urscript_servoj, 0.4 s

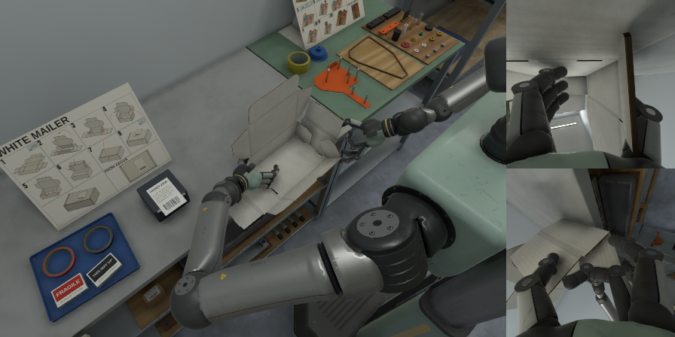R joints 69 78 -123 138 13 -24 -78, 405 -153 73, 60 56 -57, -78 25 -57, 20, tips 0 -59 145, 23 34 147, 0 -22 97, -23 58 147. L joints 53 59 -85 103 -18 14 -47, 525 100 41, 27 -82 -50, 96 24 13, 71, tips 0 45 145, 23 -43 146, 0 -43 147, -23 -43 146. Torso joints 744. Base. Camera 59 516 961, 43 -35 -83, -65 -76 -2
servoj([1.1984, 1.3632, -2.1551, 2.4137, 0.2333, -0.4210, -1.3626]) # right
rq_move(214) # right
set_thumb([0.000, -0.059, 0.145]) # right
set_index([0.023, 0.034, 0.147]) # right
set_middle([0.000, -0.022, 0.097]) # right
set_ring([-0.023, 0.058, 0.147]) # right
servoj([0.9308, 1.0254, -1.4882, 1.7893, -0.3218, 0.2476, -0.8116]) # left
rq_move(112) # left
set_thumb([0.000, 0.045, 0.145]) # left
set_index([0.023, -0.043, 0.146]) # left
set_middle([0.000, -0.043, 0.147]) # left
set_ring([-0.023, -0.043, 0.146]) # left
set_torso([0.744])
set_base([0.000, 0.000, 0.0000])

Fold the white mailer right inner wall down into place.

servoj([1.5249, 1.0472, -1.9986, 2.3974, -0.5446, -0.6937, -0.7154]) # right
rq_move(212) # right
set_thumb([0.000, -0.061, 0.145]) # right
set_middle([0.000, -0.022, 0.098]) # right
set_ring([-0.023, 0.056, 0.146]) # right
servoj([0.8975, 1.0133, -1.5056, 1.7714, -0.2792, 0.2193, -0.8667]) # left
rq_move(117) # left
set_thumb([0.000, 0.043, 0.145]) # left
set_index([0.023, -0.041, 0.149]) # left
set_middle([0.000, -0.043, 0.146]) # left
set_torso([0.743])
set_base([0.000, 0.000, -0.0002])
